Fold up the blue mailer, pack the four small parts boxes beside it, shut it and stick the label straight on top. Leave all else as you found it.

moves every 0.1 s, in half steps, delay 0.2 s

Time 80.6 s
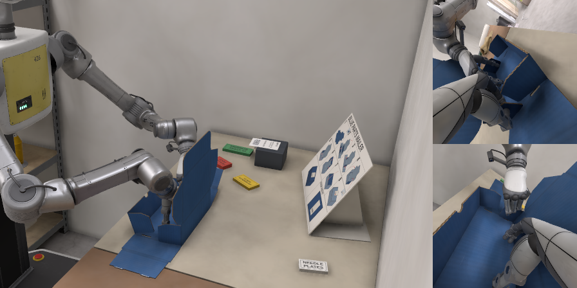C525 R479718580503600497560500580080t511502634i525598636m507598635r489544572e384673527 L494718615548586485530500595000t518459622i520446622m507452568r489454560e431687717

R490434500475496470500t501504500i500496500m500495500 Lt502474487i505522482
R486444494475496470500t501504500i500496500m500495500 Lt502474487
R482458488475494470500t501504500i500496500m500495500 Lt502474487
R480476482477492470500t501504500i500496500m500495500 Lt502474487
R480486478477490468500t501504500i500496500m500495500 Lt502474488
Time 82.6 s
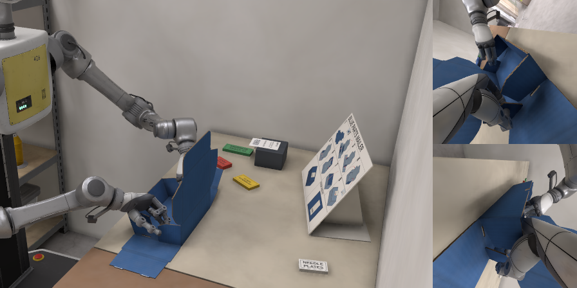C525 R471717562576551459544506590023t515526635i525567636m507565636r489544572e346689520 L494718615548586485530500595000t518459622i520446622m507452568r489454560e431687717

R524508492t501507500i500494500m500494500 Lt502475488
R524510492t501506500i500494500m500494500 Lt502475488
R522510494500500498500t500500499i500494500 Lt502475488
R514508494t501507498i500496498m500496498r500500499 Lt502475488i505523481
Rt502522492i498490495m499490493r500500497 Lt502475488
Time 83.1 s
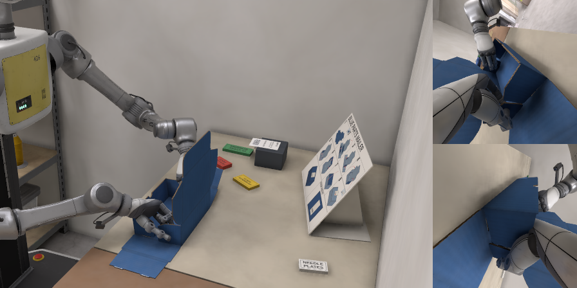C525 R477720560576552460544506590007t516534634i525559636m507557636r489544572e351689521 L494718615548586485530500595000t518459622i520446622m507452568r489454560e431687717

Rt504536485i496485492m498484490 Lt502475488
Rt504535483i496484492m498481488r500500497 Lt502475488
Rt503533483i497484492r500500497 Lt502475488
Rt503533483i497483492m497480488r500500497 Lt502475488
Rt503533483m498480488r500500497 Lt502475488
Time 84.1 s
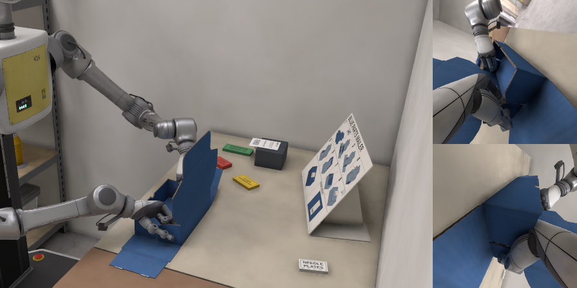C525 R478720560576552461543505590000t517541633i520554633m507554634r489545563e352688521 L494718615548586485530500595000t518459622i520446622m507452568r489454560e431687717

R498530496t504536481r500501498 Lt502475489
Rt505536481i496486493 Lt502475488
Rt505537481i495487493 Lt502475488
Rt505537481 Lt502475488
Rt505537481 Lt501481492i504518486
R498528494500500502500t505537481i496486493 L498508502t500493498i501507496
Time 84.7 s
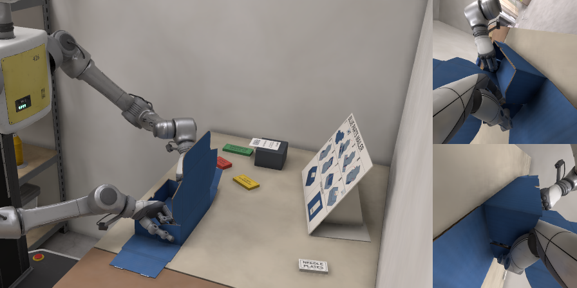C525 R478721560575553461543506590000t517540633i525552633m506553634r489546560e353688521 L493718615548586485530500595000t518459622i520446622m507452568r489454560e431687716

R498526494502500506500t505537481 L498504502t500501500i500500501
R498526494502502508500t505537481 L498500502i500499500
R498526494502502508500t505537481i495487494 L500490502t500501500
R496526494502502506500t505537481i494488494 L502454502t500501500i500499499
Rt505537481i496487493 L500416502t499503500i500498499
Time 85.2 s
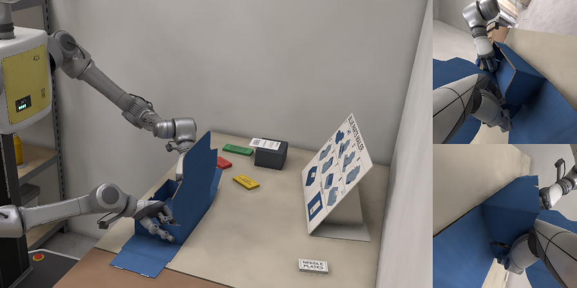C525 R478721560573557461543507590000t517539633i525552633m506553633r489546560e354685519 L493718615548587485530500595000t518461622i520443623m507452568r489454560e432687717

Rt505537481i500486493 L496402506500502504500t499507500i499491500m500501504r500501503
Rt505537481i502486493 L494414510500502510500t498510500i498486501m500501506r500502506e530460503
Rt505537481 L492434516502506520500t498511500i498486501m500500506r500503507e530460501
Rt505537481i495488493 L488450520505508530500t499507500m499500507r500502507
Rt505537481i496487493 L486462526505510536500t500502500m499500506r500501505
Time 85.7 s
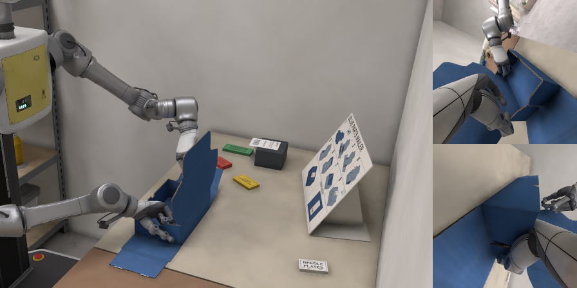C525 R478721560572557462543507590000t517539633i525552633m506552633r489546560e354685519 L492697618542589484532501595013t516471622i518430623m507453573r489456566e439678718

Rt505537481 L486468526505510534500t500499500m500501505
Rt505537481 L492480518502506522500r500500502
Rt505537481i500486493 L498492506
Rt505537481
Rt505537481
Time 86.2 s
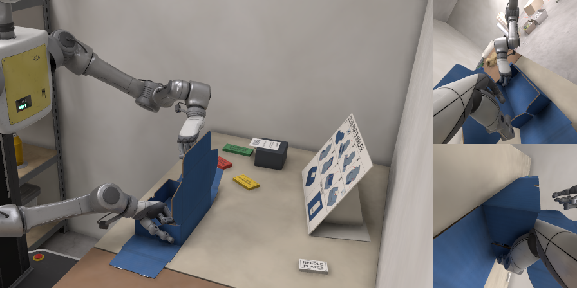C525 R478722560572558461543507590000t517539633i520552633m506553633r489546560e355684519 L488691623521597485537507593016t516472622i518426623m507453580r489457571e444671720

Rt505537481
Rt505537481 Lt499503503i500495505m499500505
Rt505537481 Lt497513510i501483511m499498522
Rt505537481 Lt495527512i503471512m498475545
Rt505537481 Lt494531508i504472507m500442548
Rt505537481 Lt496525501i506480500m501439531
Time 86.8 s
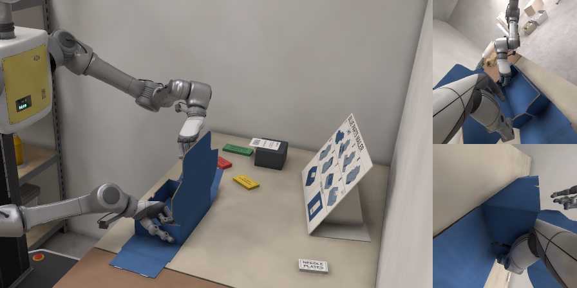C525 R478722560572558461543507590000t517539633i522552633m506553633r489546560e355685519 L488691623521597485537507593039t513485632i518408635m506450604r489457571e444671720

Rt505537481 Li506490498m502459510
Rt505537481 Lm501483500
Rt505537481 Li502498500
R498520496502502502500t505537481 L500500506500500502500t501497501i500505501m500502500
R498520496502502504500t505537481 L513500538500500508500t501493501i500509501m500507500
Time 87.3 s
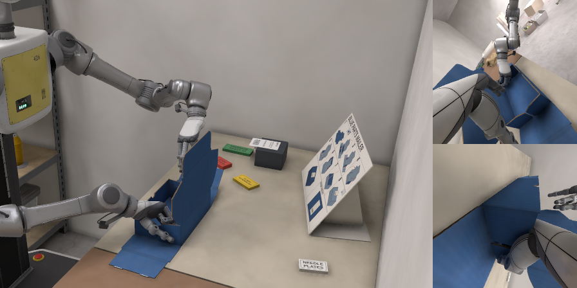C525 R478722560572558461543507590000t517539633i522552633m506553633r489546560e355685519 L488691623521597485537507593103t509510633i526387634m507388635r489457571e444671720

Rt505537481 L525502576498502514500t502490500i500511500m500511500
R498520496502500506500t505537481 L532502597496502518500t502489500i500510500m500511500
R498520496504502506500t505537481 L532504599496502520500t502490500i500510500m500511500
Rt505537481 L534504593496502518500t502491500i500510500m500511500
R496520494502502504500t505537481 L532510589494502516500t502490500i500511500m500511500
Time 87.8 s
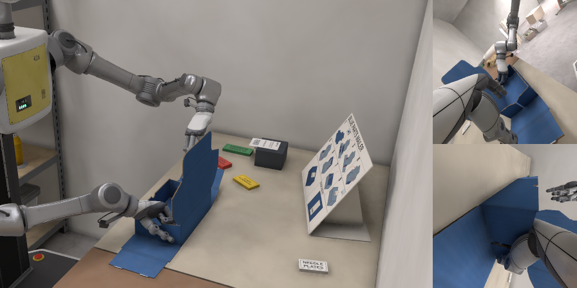C525 R478722560571560462543507590000t517539633i522552633m506552633r489546560e356683518 L495691643507598482537514592074t511495634i526404636m507404635r489457571e442668730

Rt505537481 L530516585490502512500t502490500i500511500m500511500
Rt505537481 L530522579486500508500t501491500i500505500m500505500
R496520496t505537481 L529526571484500506500t501497500i500504500m500504500
Rt505537481 L523532562486502506500t500497500m500502500
Rt505537481m499485491 L517544542492502504500t500498500i500503500m500503500
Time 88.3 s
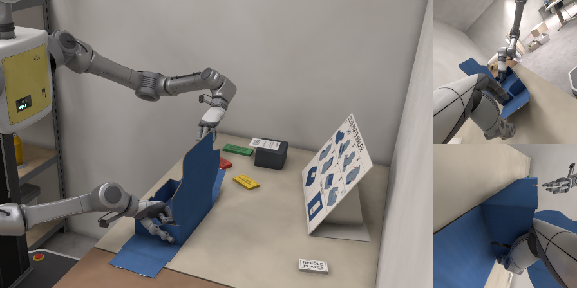C525 R478722560570560462543507590000t517539633i522552633m506552633r489546560e356683518 L502697664498595470536528589051t513483634i526416636m507415635r489457571e439667737

Rt505537481 L508554520496500502500t501488499i499507499m500507499r500499498
Rt505537481 L502562504t500499500i500500499m501500500r500499500
Rt505537481 L498566496i500498500m500498500
Rt505537481 L496562488500500500500r500500501
Rt505537481 L492554480498500500500m500499500
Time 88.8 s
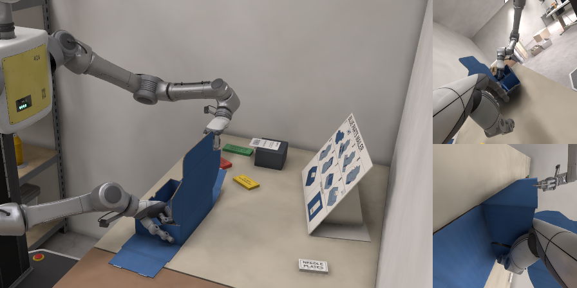C525 R478722560570560462543507590000t517539633i522552633m506552633r489546560e356683518 L504710668496594467536532587044t514479634i525418635m507418635r489456571e437671735

Rt505537481 L487536464496500500500
Rt505537481 L481516450492502502500
Rt505537481 L479490446486502504500
Rt505537481 L479470446482502506500
Rt505537481 L481458448482502506500
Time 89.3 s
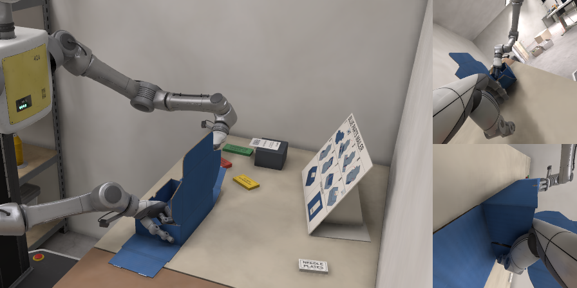C525 R478722560570560462543507590000t517539633i522552633m506552633r489546560e356683518 L499716657493591459536540584048t513481634i525417635m507417635r489456571e436677730

Rt505537481 L483454450482500506500
Rt505537481 L481454450484500506500
Rt505537481 L481460450488502506500
Rt505537481 L479464446
Rt505537481 L479468442
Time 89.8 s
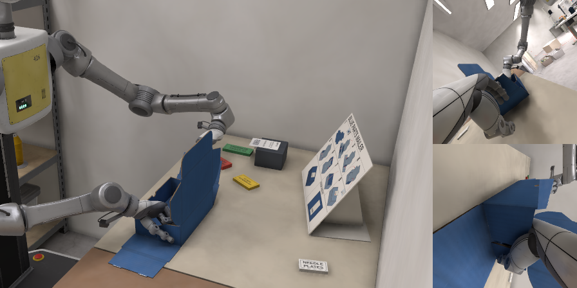C525 R478722560570560462543507590000t517539633i522553633m506552633r489546560e356683518 L495706645488585448535552578048t513481634i525417635m507417635r489456571e435679727

Rt505537481 L477474440502498498500
Rt505537481 L477478438506498498500m499498501e506498486
Rt505537481 L477486440508500498500
Rt505537481 L479494444510500496500
Rt505537481 L481504448510498496500
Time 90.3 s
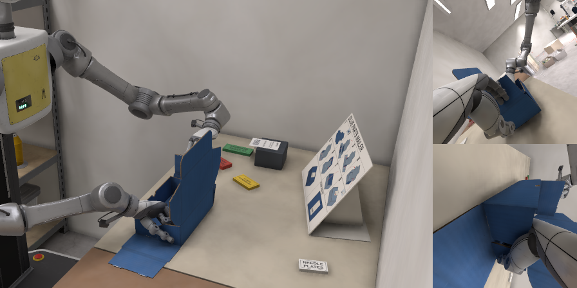C525 R478722560570560462543507590000t517539633i522553633m506552632r489546560e356683518 L489700630489586451535549579048t513481634i525417635m506418635r489456571e437679722

Rt505537481 L481512454510498496500m500498500
Rt505537481 L483524456508498496500
Rt505537481 L487530458506500496500i501494501
Rt505537481 L491530462506500498500i501492501m501498500
Rt505537481 L495526468508498498500i501492501m501500500
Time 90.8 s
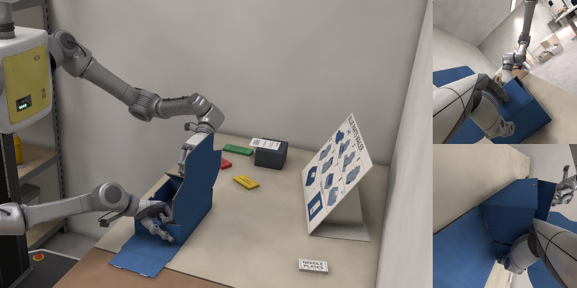C525 R478722561570560462543507590000t517540633i522553633m506552633r489546560e356683518 L485703620493590458536542583046t513481634i525422635m506416636r489456571e437681717

R496520494t505537480 L498516480i500494501m500501500
Rt505537480 L500506492
Rt505537481 Lm500501500
Rt505537481 Li500501500
Rt505537481 L500504500502500498500t500494499i500503499m500503499
Rt505537481 L500508500508500496500t501492499i500504499m500504499r500500498
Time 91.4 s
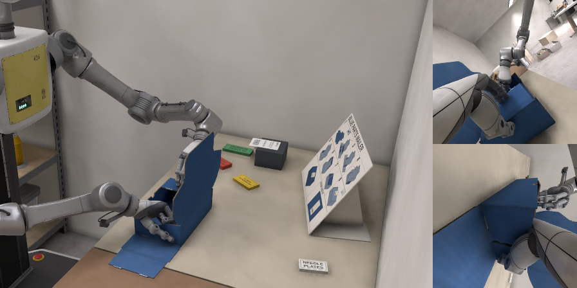C525 R478722560570560462543507590000t517540633i522553633m506552633r489546560e356683518 L485706615494592460536539585051t513482634i526413636m507416635r489456571e437681714

Rt505537481 L502512500516498494500t500492499
Rt505537481 L502514498520498494500t500494500i500504500r500500498
Rt505537481 L502518498522498492500t500495500
Rt505537481 L502520500526498492500t500495500m500503500r500500499
Rt505537481 L502522500528498489500t500494499i499504500m500505500
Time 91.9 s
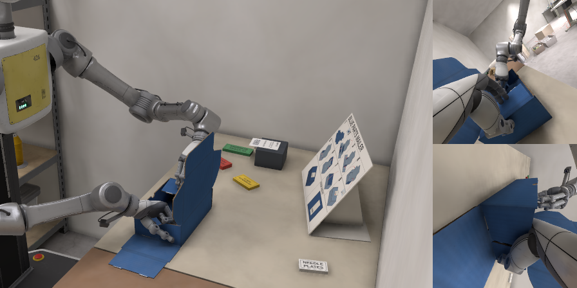C525 R478722560570560462543507590000t517540633i522553633m506552633r489546560e356683518 L485709615499596472537527589044t514477634i526416635m507418635r489456569e439679713

Rt505537481 L502522500528498489500t500496499i499503500m499504500r500500499
Rt505537481 L502522500528496489500t500497500
Rt505537481 L502520500526496490500t499498500
Rt505537481 L502518502524498492500t499499500m500501500
Rt505537481 L502514504t499500500
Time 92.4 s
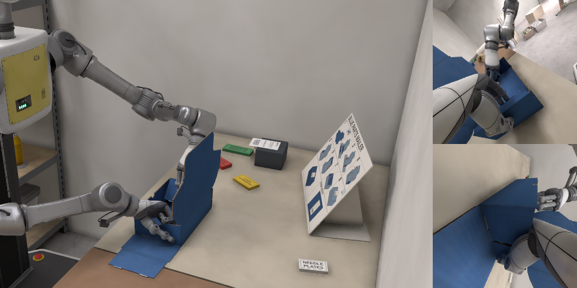C525 R478722560570560462543507590000t517540633i522553633m506552633r489546560e356683518 L486714616508600496536501593035t515472633i525420635m506421635r489456568e442675710

Rt505537481 L502510504506500498500t499500500
Rt505536481 L502508504t500497500i500503500m500504500
Rt505537481 Lt500497500
Rt505537481 Lt500497500m500504500
R500500500500500500500t505537481 L500500500t500497499i500503499m500504499
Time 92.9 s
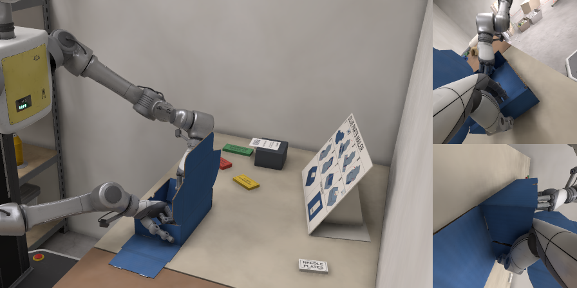C525 R478722560570560462543507590000t517540633i522553633m506552633r489546560e356683518 L486716617510599502535495593032t515470633i525421635m507423635r489456568e443675708

Rt505537481 Lt500497499i500504499m500504499
Rt505536481i499485492 Lt500498500m500504500
Rt504536481i499484492m499484491 Lt500497500i500502500
Rt504536481 Lt500496499i500502500m500504500
Rt504536481m499484490 Lt500494499i500503500m500505499r500500499
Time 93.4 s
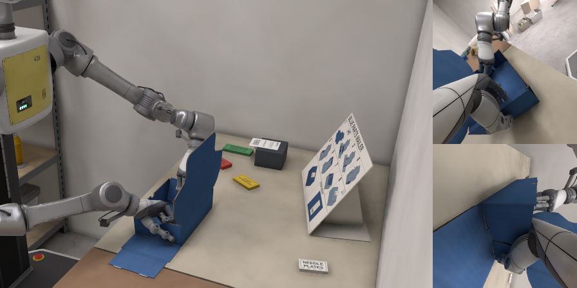C525 R478721561571560462542507590000t517540633i523554634m506553633r489546560e356683518 L487716617510599502535495593027t516468633i525424635m507425635r489456568e443675709

R496512494502502502500t504536481 L498500502t500492498i500504499m500506498
R494524490504504504500t505536482 L498498504t500491498i500504499m500506498
R494528490t505536481 L498498504t500491497i500505499m500506498
Rt504536481 Lt500491498m500506499r500499499
Rt505536481 Lt500492498i499505500m500507498
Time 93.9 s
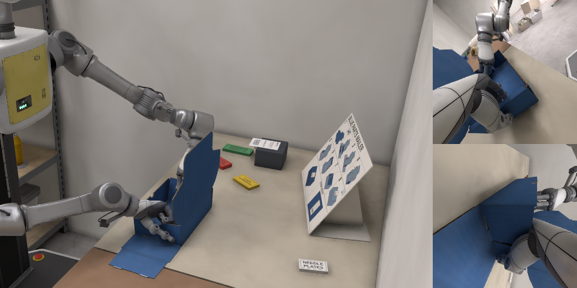C525 R478721560570560462543506590000t517540633i522553634m506552633r489546560e356683518 L486716618510599502535495593019t516463632i525428634m507428634r489456567e443675709

Rt505536481 Lt499491498m500507498
Rt505536481 L500500498t500490497i499505499m500508497r500500499
Rt505536481 Lt500488496i500506499m499508498
Rt505536481 Lt500486496
Rt505536481 Lt500485495i500505499m499507498r500500499
